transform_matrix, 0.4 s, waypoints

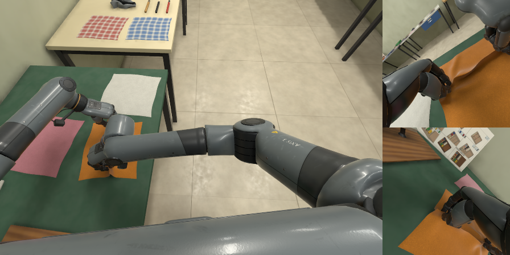R 372 264 31, 0 -2 -100, -6 100 -2, 0, tips 17 44 121, 24 57 124, 6 55 123, -14 43 57. L 546 280 31, 0 1 -100, -7 100 1, 0, tips 18 -43 122, 24 -57 125, 6 -54 124, -14 -43 57. Base. Head -6 58. Camera 118 -7 659, 52 -5 -85, -10 -100 0
right matrix: -0.998 -0.058 -0.001 0.372 -0.058 0.998 -0.017 0.264 0.002 -0.017 -1.000 0.031; gripper: 0.000; thumb: 0.017 0.044 0.121; index: 0.024 0.057 0.124; middle: 0.006 0.055 0.123; ring: -0.014 0.043 0.057
left matrix: -0.998 -0.067 0.004 0.546 -0.067 0.998 0.008 0.280 -0.004 0.008 -1.000 0.031; gripper: 0.000; thumb: 0.018 -0.043 0.122; index: 0.024 -0.057 0.125; middle: 0.006 -0.054 0.124; ring: -0.014 -0.043 0.057
base: 0.000 0.000 0.000
head: -0.099 1.018

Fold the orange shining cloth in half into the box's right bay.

right matrix: -0.998 -0.059 -0.001 0.372 -0.059 0.998 -0.017 0.265 0.002 -0.017 -1.000 0.064; thumb: 0.020 0.062 0.113; index: 0.023 0.045 0.119; middle: 0.006 0.046 0.119; ring: -0.013 0.043 0.056
left matrix: -0.998 -0.067 0.003 0.545 -0.067 0.998 0.007 0.279 -0.004 0.007 -1.000 0.064; thumb: 0.020 -0.063 0.113; index: 0.023 -0.043 0.119; middle: 0.006 -0.044 0.119; ring: -0.013 -0.043 0.057
head: -0.096 1.018
